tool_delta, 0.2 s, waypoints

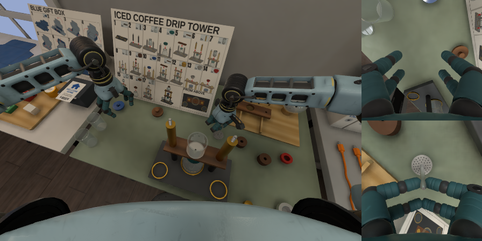R 164 532 305, 0 100 0, -86 0 -50, 3, tips 19 -8 109, 19 11 109, -19 6 107, -19 -6 107. L -239 443 341, 0 100 0, 71 0 71, 62, tips 19 39 131, 19 -39 131, -19 -39 131, -19 39 131. Base. Head 0 58. Camera 1334, 0 85 53, 100 0 0

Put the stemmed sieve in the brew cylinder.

R500501490499500500497t500503498i500493495m500496497r500504497 L500500500500501501501i500500500m500500500r500500500 B500501500 E499499
